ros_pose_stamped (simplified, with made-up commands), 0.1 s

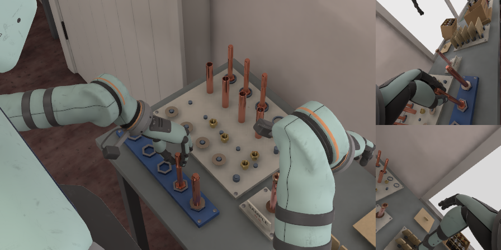R 449 -130 269, 0 0 -100, 100 0 0, 81, tips 13 -10 103, 18 89 104, 3 90 105. L 348 149 92, 7 -9 -99, -83 54 -11, 2, tips 14 -31 104, 21 -48 106, 6 -43 105. Base. Camera 2 -404 998, 35 52 -78, 80 -61 -4
right_pose: {position: {x: 0.4486, y: -0.1304, z: 0.2689}, orientation: {x: -0.707, y: -0.707, z: 0.002, w: 0.000}}
right_gripper: {position: 0.0806}
right_thumb: {thumb_x: 0.0126, thumb_y: -0.0103, thumb_z: 0.1033}
right_index: {index_x: 0.0178, index_y: 0.0890, index_z: 0.1043}
right_middle: {middle_x: 0.0034, middle_y: 0.0896, middle_z: 0.1053}
left_pose: {position: {x: 0.3476, y: 0.1489, z: 0.0918}, orientation: {x: -0.474, y: 0.879, z: -0.057, w: 0.009}}
left_gripper: {position: 0.0022}
left_thumb: {thumb_x: 0.0138, thumb_y: -0.0305, thumb_z: 0.1045}
left_index: {index_x: 0.0210, index_y: -0.0480, index_z: 0.1064}
left_middle: {middle_x: 0.0055, middle_y: -0.0425, middle_z: 0.1053}
base: {forward: 0.0000, left: 0.0000, turn_left: 0.000}

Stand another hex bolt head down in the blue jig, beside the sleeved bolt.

right_pose: {position: {x: 0.4485, y: -0.1303, z: 0.2690}, orientation: {x: -0.707, y: -0.707, z: 0.001, w: 0.000}}
left_pose: {position: {x: 0.3477, y: 0.1490, z: 0.0948}, orientation: {x: -0.474, y: 0.878, z: -0.057, w: 0.009}}
left_gripper: {position: 0.0044}
left_thumb: {thumb_x: 0.0138, thumb_y: -0.0290, thumb_z: 0.1044}
left_index: {index_x: 0.0211, index_y: -0.0496, index_z: 0.1064}
left_middle: {middle_x: 0.0055, middle_y: -0.0450, middle_z: 0.1053}
